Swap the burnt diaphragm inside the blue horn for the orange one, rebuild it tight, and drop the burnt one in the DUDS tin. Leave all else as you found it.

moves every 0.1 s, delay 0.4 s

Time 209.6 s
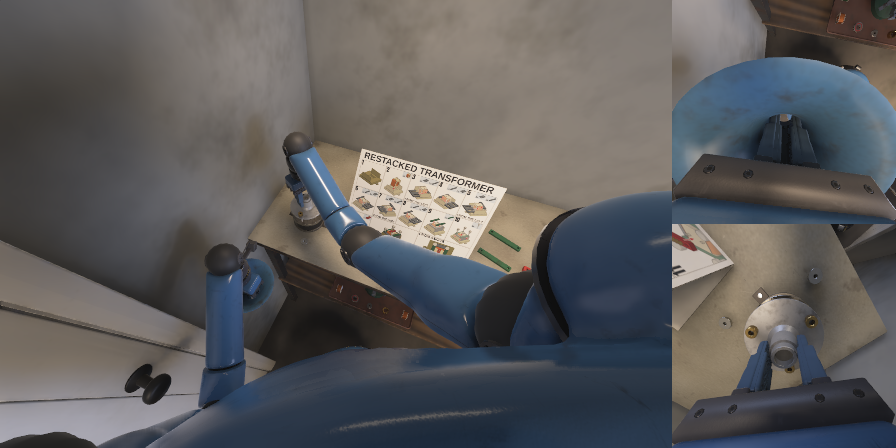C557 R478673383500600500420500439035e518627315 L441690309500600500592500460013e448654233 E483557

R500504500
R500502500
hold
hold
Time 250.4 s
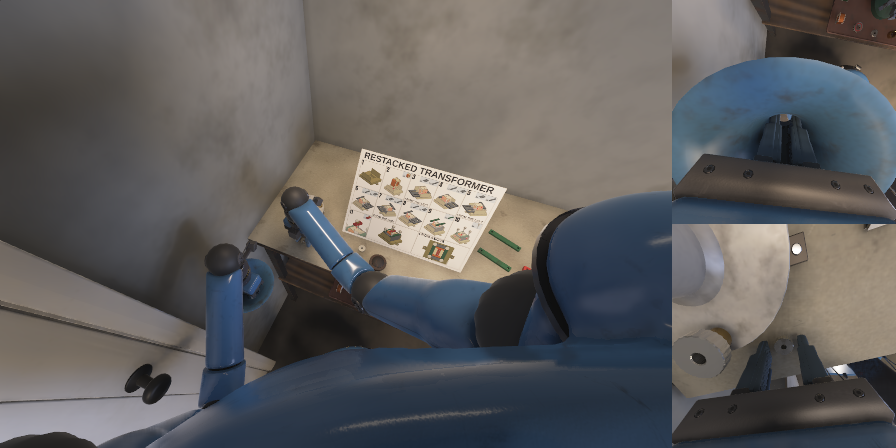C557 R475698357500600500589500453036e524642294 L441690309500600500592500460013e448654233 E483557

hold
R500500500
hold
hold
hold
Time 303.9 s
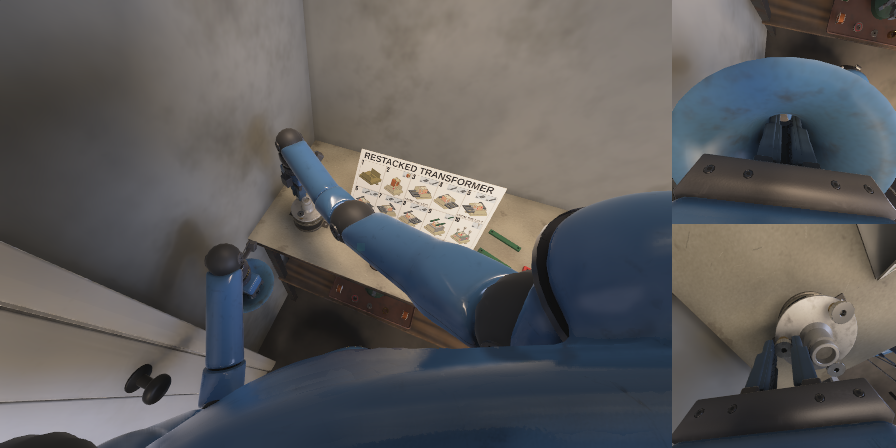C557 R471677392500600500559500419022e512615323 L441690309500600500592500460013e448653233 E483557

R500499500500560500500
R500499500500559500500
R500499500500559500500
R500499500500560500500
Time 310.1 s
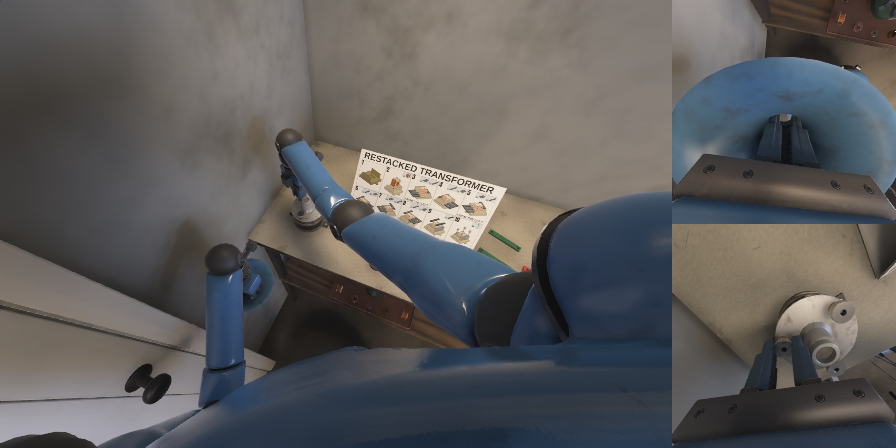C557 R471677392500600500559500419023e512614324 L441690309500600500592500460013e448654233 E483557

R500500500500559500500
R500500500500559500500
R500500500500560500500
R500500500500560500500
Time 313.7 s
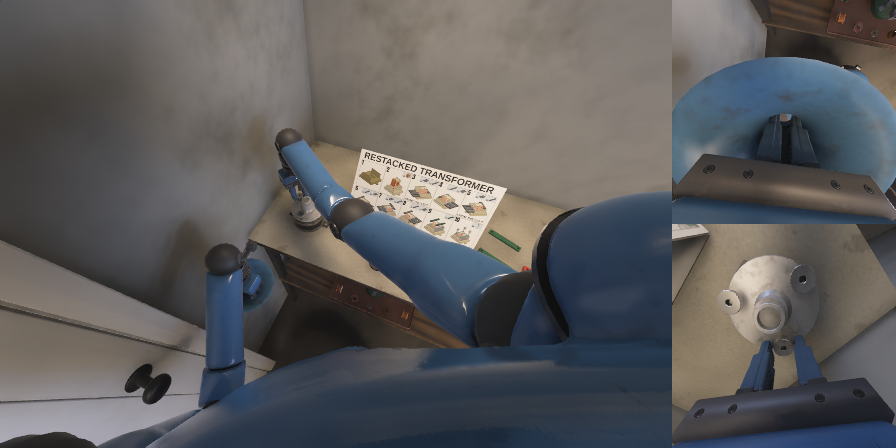C557 R471677392500600500421500438029e512614324 L441690309500600500592500460013e448654233 E483557

R500500500500441500500
R500500500500441500500
R500499500501441500500
R500500499500441500500
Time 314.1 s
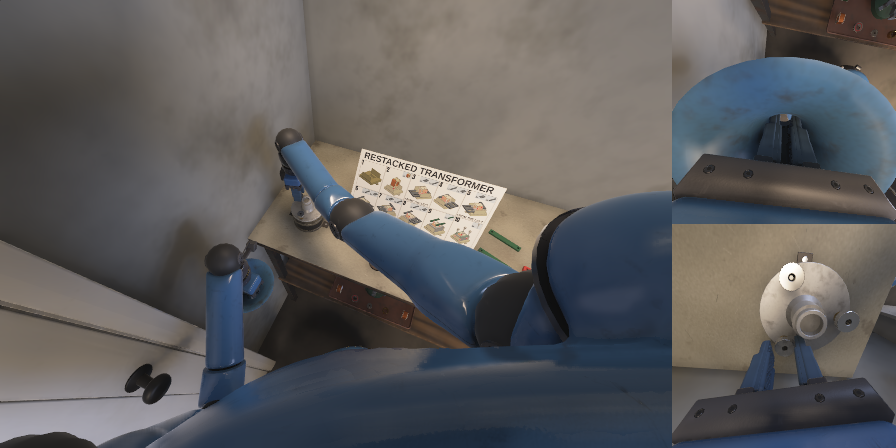C557 R471677392500600500499500400029e512614324 L441690309500600500592500460013e448654233 E483557

R500500499500441500500
R500499500500441500500
R500500500500445500471
R500499500500464500500
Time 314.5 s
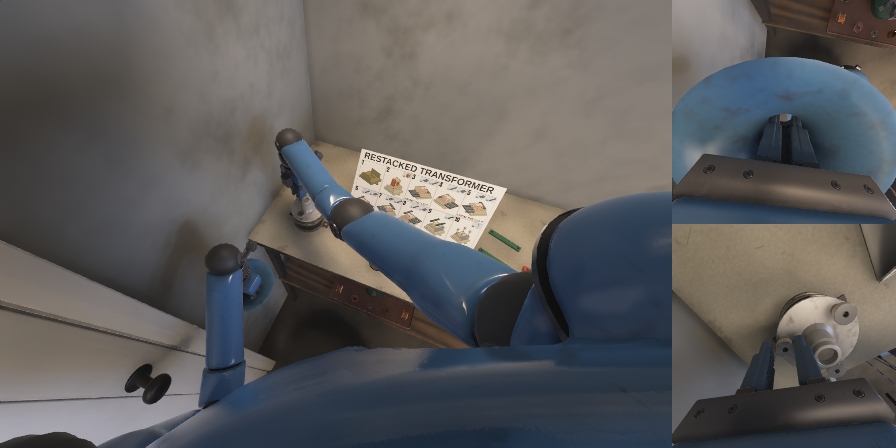C557 R471677392500600500577500436029e512614324 L441690309500600500592500460013e448654233 E483557

R501500498500485500500
R501500498500496500500
hold
R500500499
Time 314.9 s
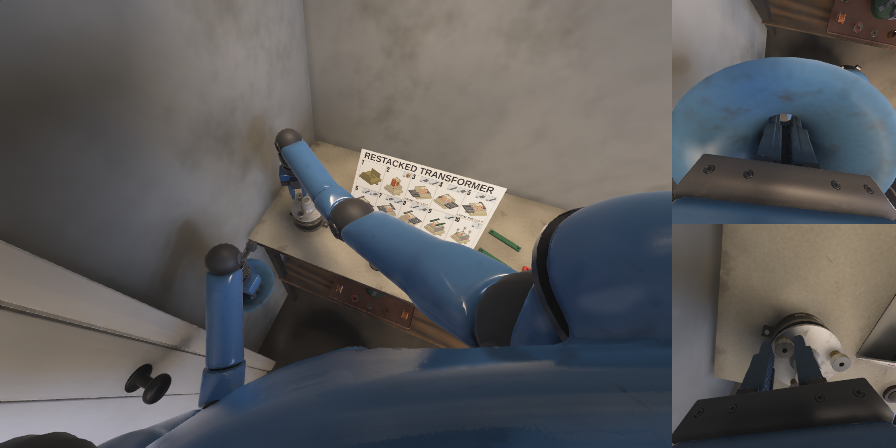C557 R471677392500600500598500518029e512614324 L441690309500600500592500460013e448654233 E483557

hold
hold
hold
R500500499500524500500
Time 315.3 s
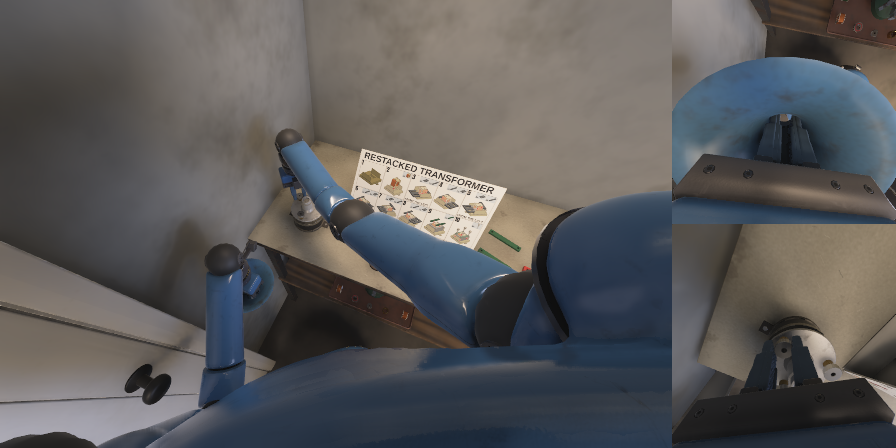C557 R471677392500600500595500531023e512614324 L441690309500600500592500460013e448654233 E483557

R501500499500547500500
R500500499500556501500
R500500499500557501500
R500500499500556500500
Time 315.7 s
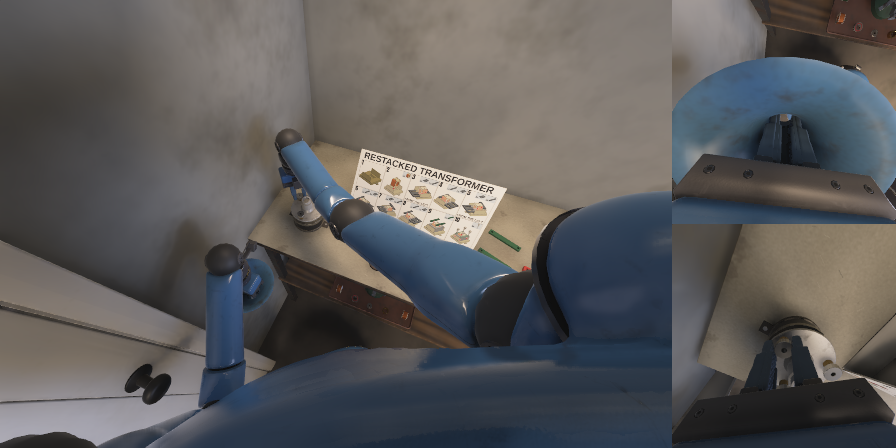C557 R471677392500600500596500527023e512614324 L441690309500600500592500460013e448654233 E483557

R500500499500556500500
R500500499500556500500
R500500499500556500500
R499500499500557501500
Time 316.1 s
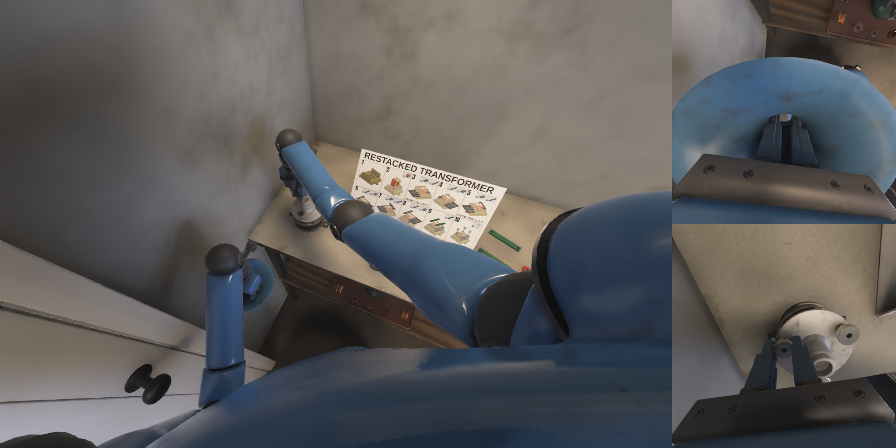C557 R471677392500600500579500438023e512614324 L441690309500600500592500460013e448654233 E483557

R499500500500557501500
R499500500500556500500
R499500500500556500500
R499500500500557500500
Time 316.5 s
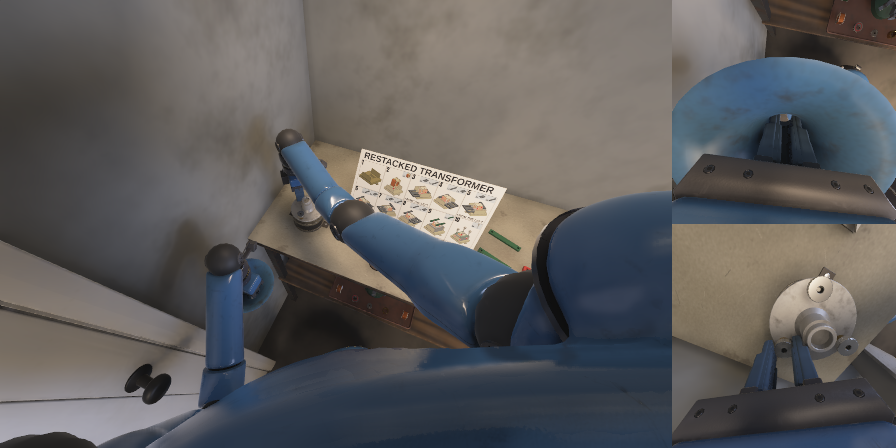C557 R471677392500600500516500401023e512614324 L441690309500600500592500460013e448654233 E483557

R500500500500557500500
R500500500500556500500
R500500500500557501500
R500500500500557501500
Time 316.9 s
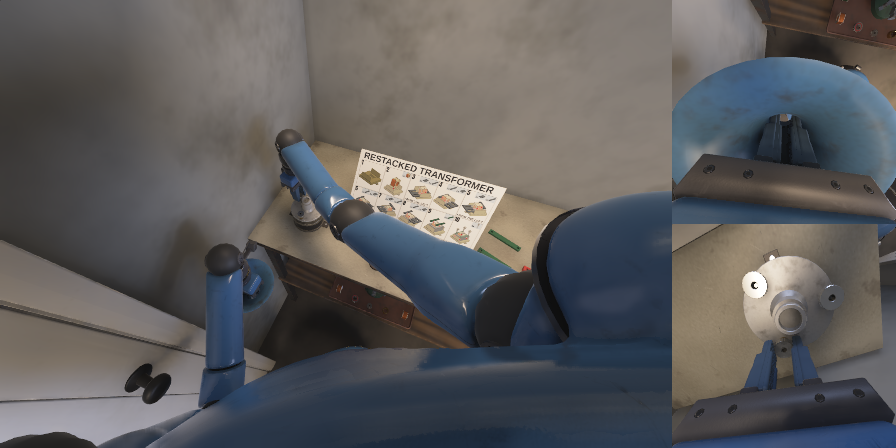C557 R471677392500600500436500423023e512614324 L441690309500600500592500460013e448654233 E483557

R500500500500557500500
R500500500500558500500
R500500500500558500500
R500500500500558500500
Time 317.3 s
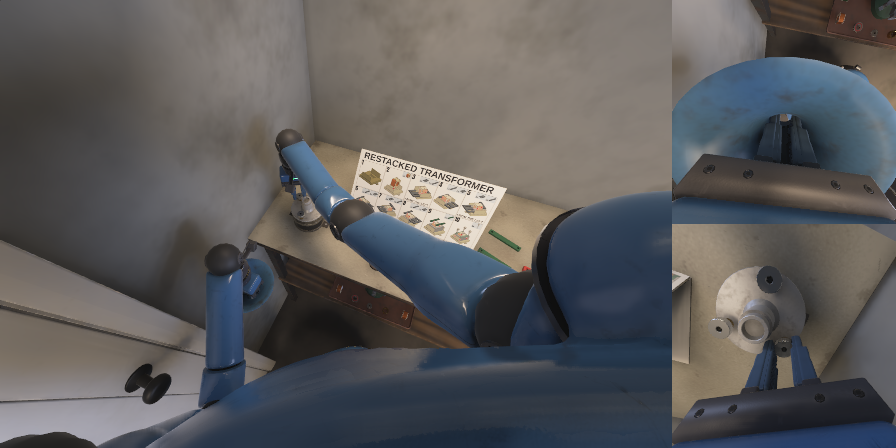C557 R471677392500600500400500507022e512614324 L441689309500600500592500460013e448654233 E483557

R500500500500559500500
R500500500500558500500
R500499500500557500500
R500499500501557500500
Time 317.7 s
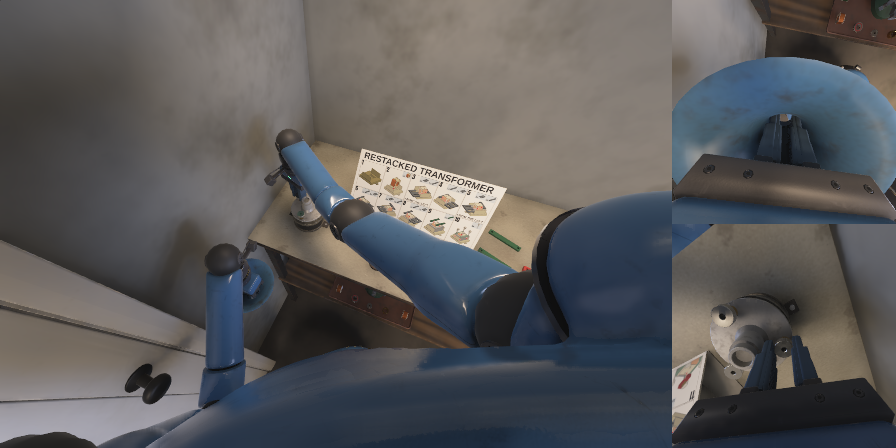C557 R471677392500600500431500572024e512614324 L441690309500600500592500460013e448654233 E483557

R500499500501554500500
R500499500500535500500
hold
hold
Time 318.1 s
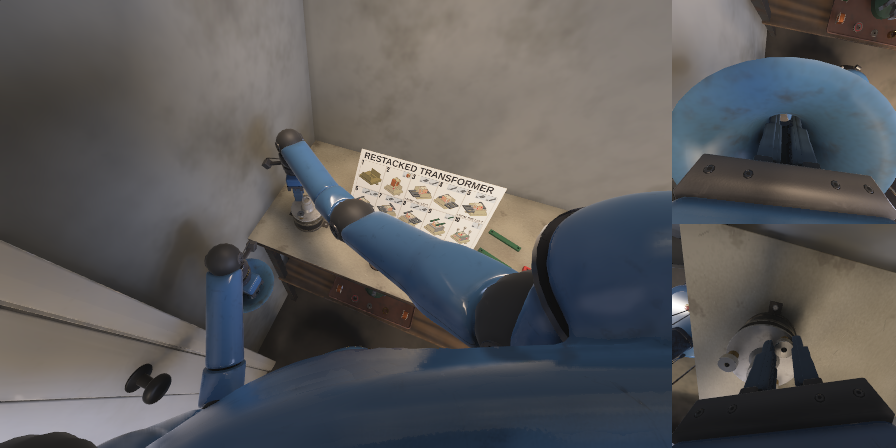C557 R471677392500600500509500600024e512614324 L441690309500600500592500460013e448654233 E483557

hold
R501500500500500500510
R501500500500500500507
hold
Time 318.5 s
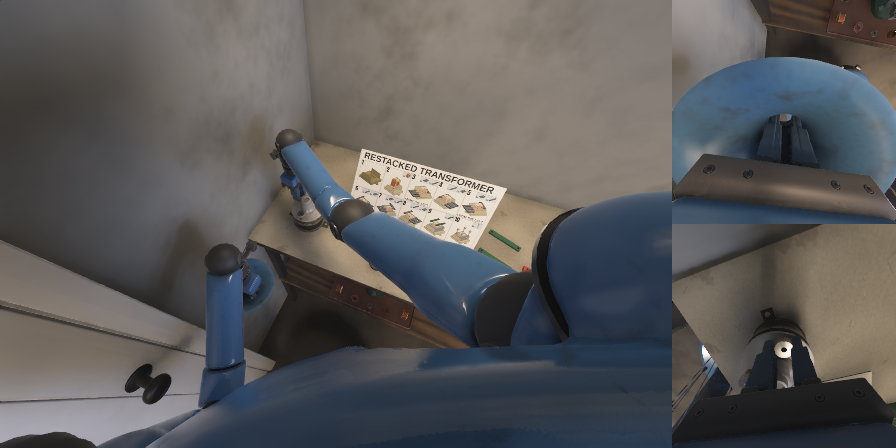C557 R471677392500600500549500587022e512614324 L441690309500600500592500460013e448654233 E483557

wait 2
R500499500
R499491500
R499475499
R500470497500492500500
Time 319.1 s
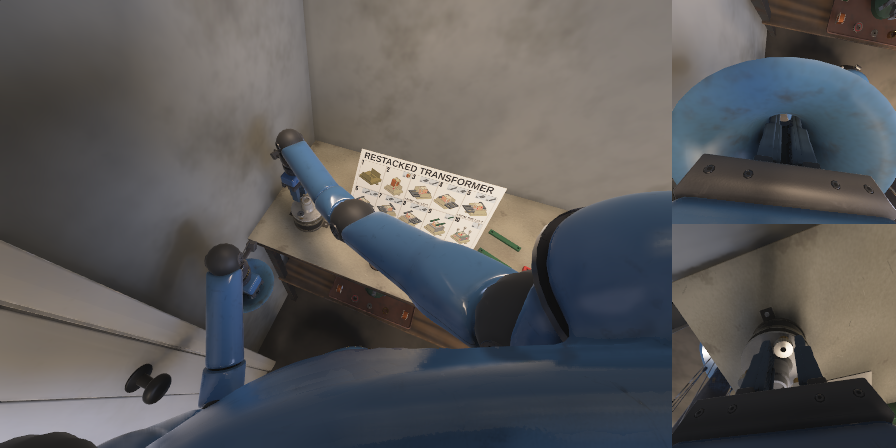C557 R471678392500600500549500587029e512614324 L441690309500600500592500460013e448654233 E483557

R501477494500480500503
R502487492500466500500
R502494491500455500500
R501498490500449500500
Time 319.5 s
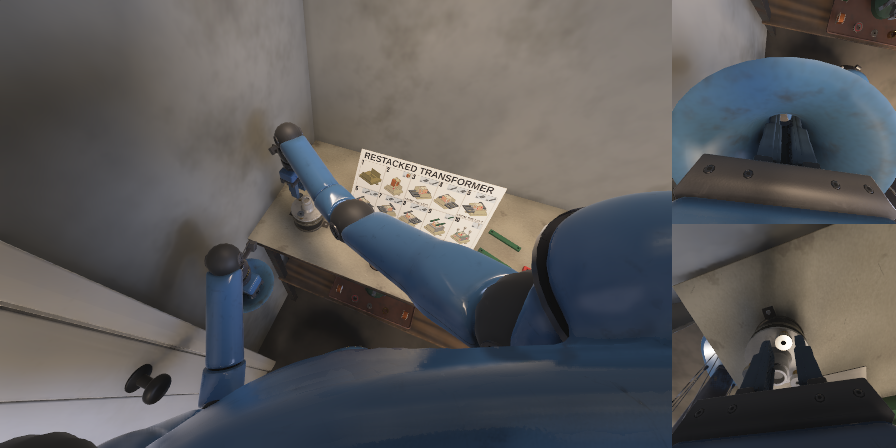C557 R471671392500600500547500588029e512614324 L441690309500600500592500460013e448654233 E483557

R501499489500447500500
R501500488500447500500
R502500488500447500500
R502500488500447499500
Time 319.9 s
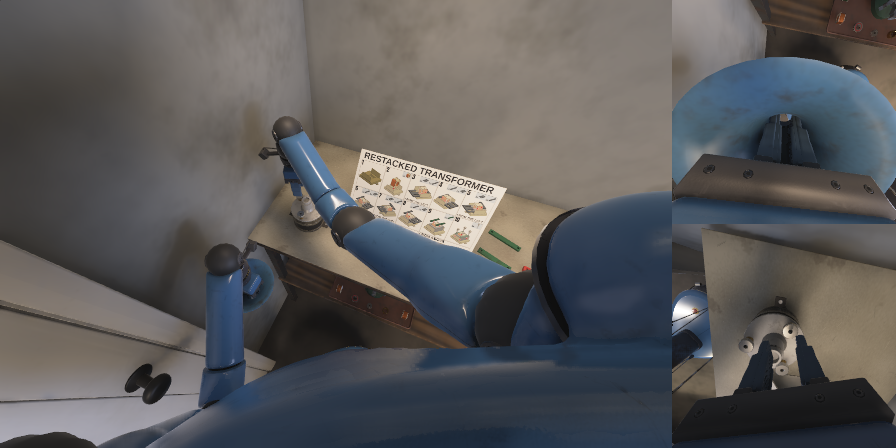C557 R472666388500600500483500599032e513619321 L441690309500600500592500460013e448654233 E483557

R502500489500447499500
R501500489500446500500
R501500488499446500500
R502500488500447500500
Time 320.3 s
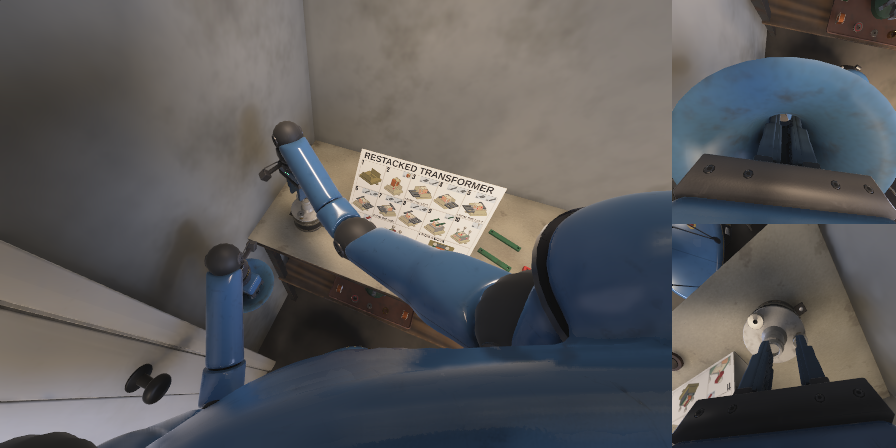C557 R472666384500600500423499564032e514622318 L441690309500600500592500460013e448654233 E483557

R502499489500447500500
R502500489500447499500
R501501490500448500500
R501505491500454500500
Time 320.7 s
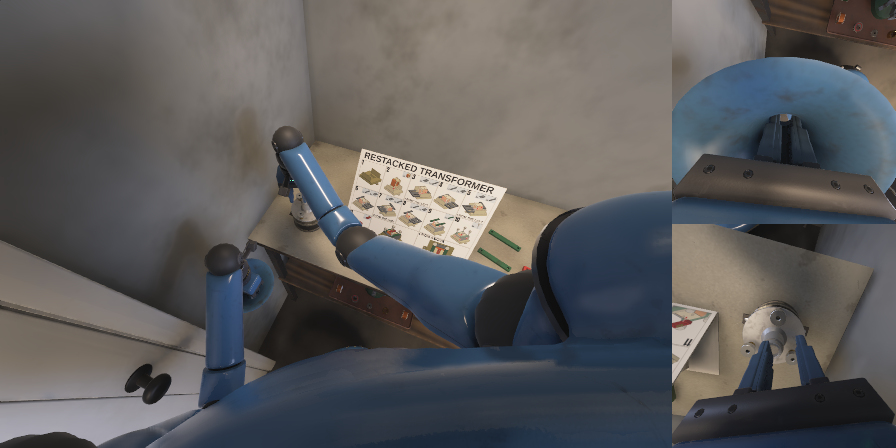C557 R473666379500600500401500489032e515626314 L441690309500600500592500460013e448654233 E483557

R501509492500464500500
R501515494500477500500
R501521497500490500500
R500520500
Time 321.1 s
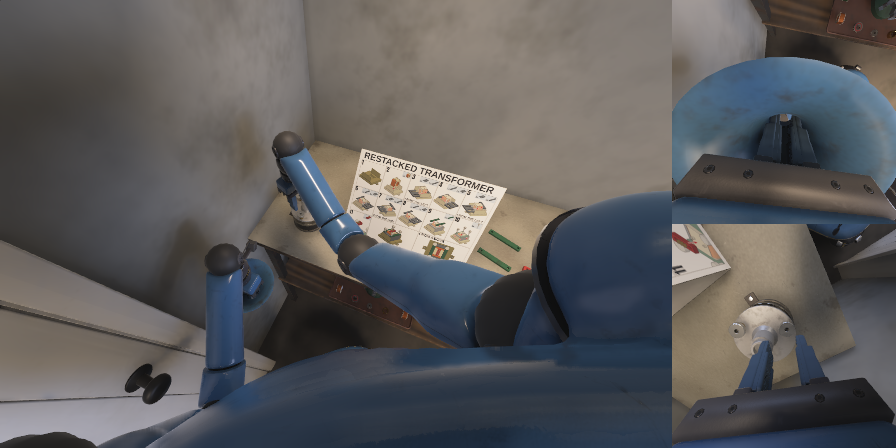C557 R473666374500600500437500422032e516629311 L441690309500600500592500460013e448654233 E483557

R500515500
R500509500
R500505500
R500502500500500500468
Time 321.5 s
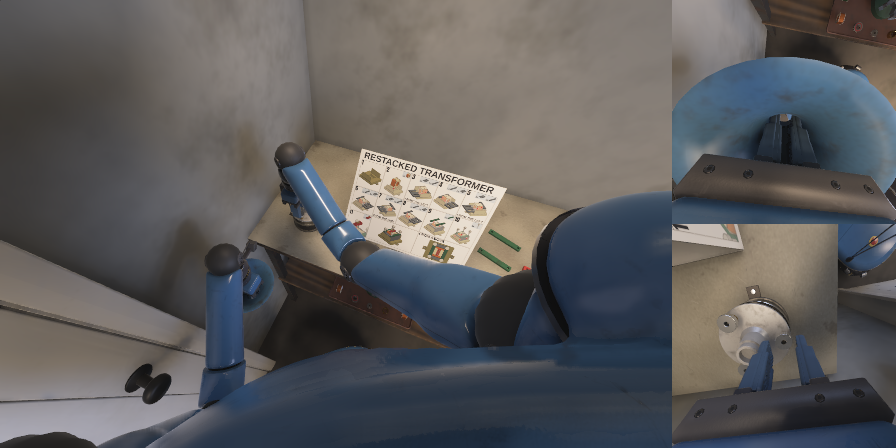C557 R474674372500600500462500407032e518632308 L441690309500600500592500460013e448654233 E483557

hold
hold
hold
hold
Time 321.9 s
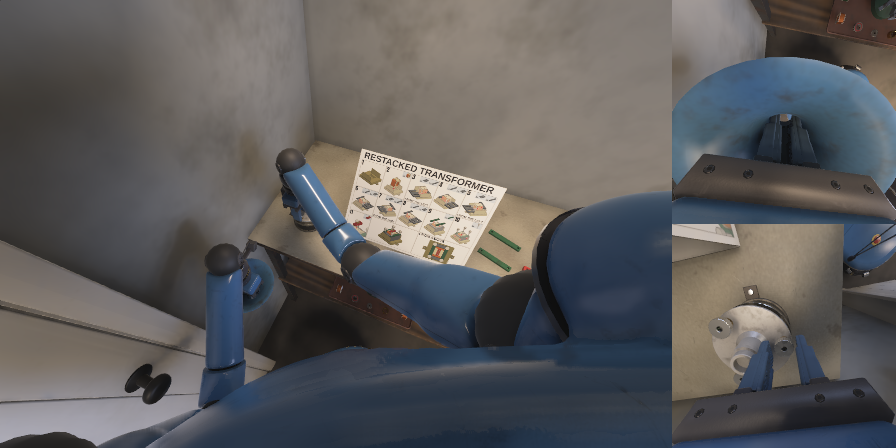C557 R474677372500600500462500407032e518633307 L441690309500600500592500460013e448654233 E483557

hold
hold
hold
R501500500500522500500
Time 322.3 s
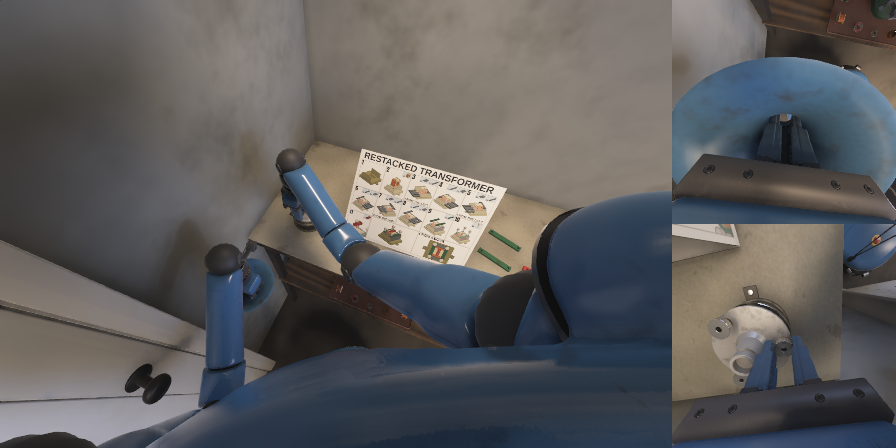C557 R474677372500600500462500407023e518633308 L441690309500600500592500460013e448654233 E483557

R501500500500544500500
R500500500500552500500
R500500500500554500500
R500500500500554500500
R500500500500554500500
R500500500500554500500
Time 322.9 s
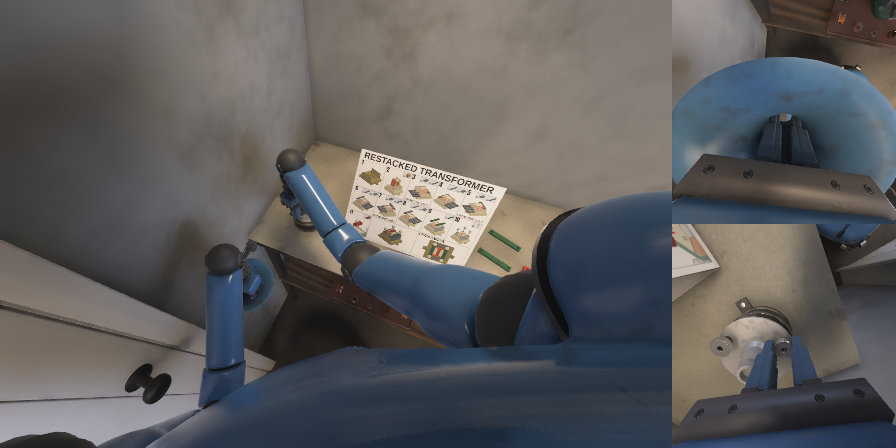C557 R474677372500600500428500431022e518633307 L441690309500600500592500460013e448654233 E483557

R500500499500555500500
R500500499500556500500
R500500500500555500500
R500500500500554500500
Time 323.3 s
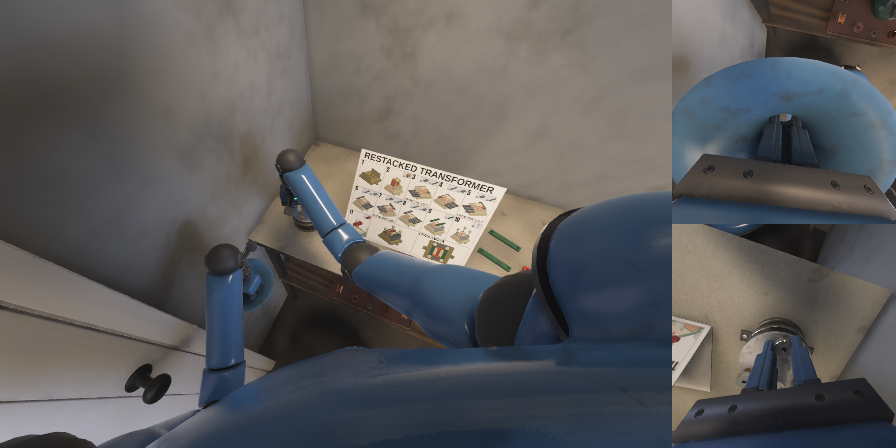C557 R474677372500600500400500502022e518633307 L441690309500600500592500460013e448654233 E483557

R500500500500554501500
R500500500500555501500
R500500500500555500500
R500500500500554500500
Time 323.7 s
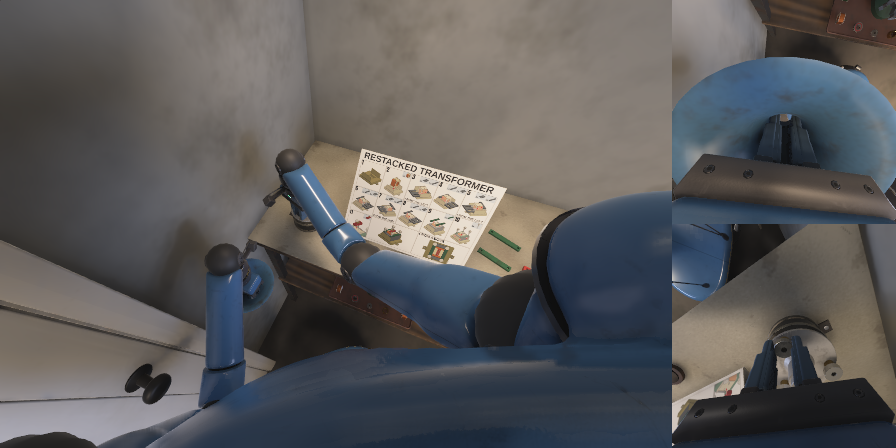C557 R474678372501600500433500574023e518633307 L441690309500600500592500460013e448654233 E483557

R500500499500550500500
R500500499500532500500
R500500499500512500500
hold
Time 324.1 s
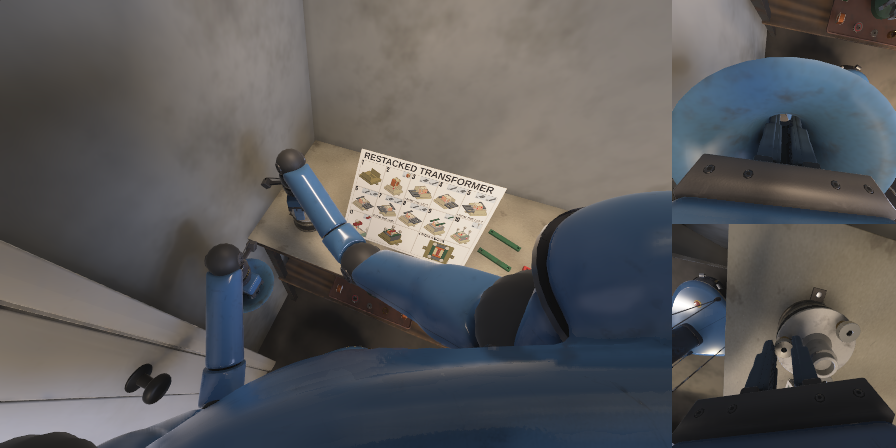C557 R473678372500600500507500600023e518633308 L441690309500600500592500460013e448654233 E483557

hold
R500500499500500500510
R500500499500500500505
hold
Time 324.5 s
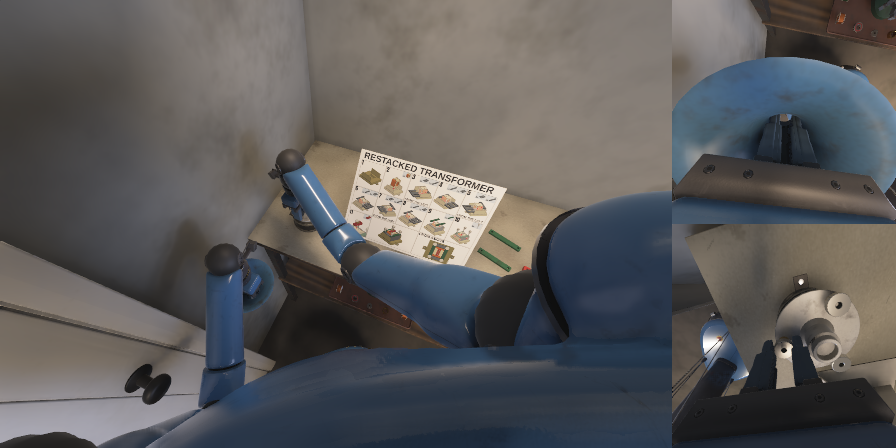C557 R473678372500600500543500590024e518633307 L441690309500600500592500460013e448654233 E483557

hold
R500495500
R500489500
R500484500
R500480500501500501500
R508479497504500502538
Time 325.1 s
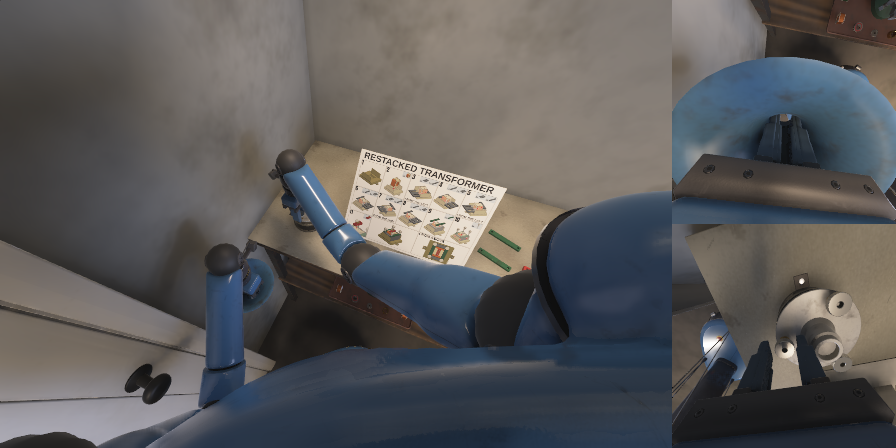C557 R474678372500600500543500590029e518633307 L441690309500600500592500460013e448654233 E483557

R521482491507500504500
R534490483508500505500 L504496506500500501517
R544501477507500504500 L510490517501500501500
R549509475505500502500 L516484530504500500500
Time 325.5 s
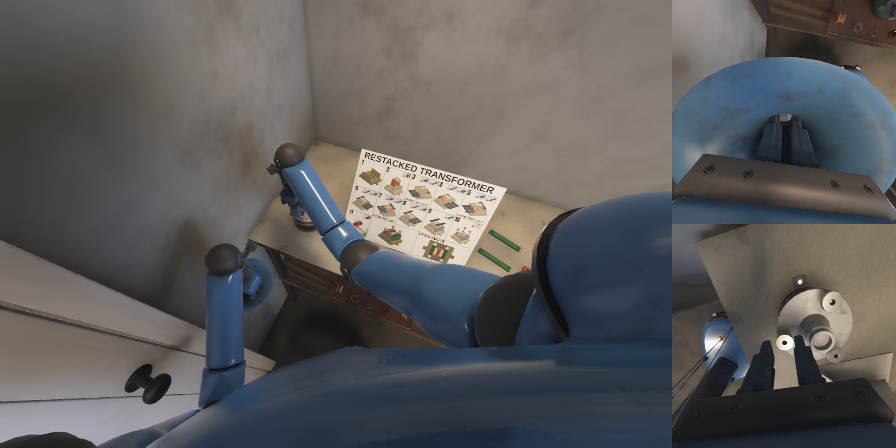C557 R474670372499600502543499590029e519634307 L441690309500600500592500460013e448654233 E483557

R550514475 L521479543506500500500
R549516475501501499500 L524475551506500500500
R549516474 L525474552505500499500
R550515474500500498500 L525474551
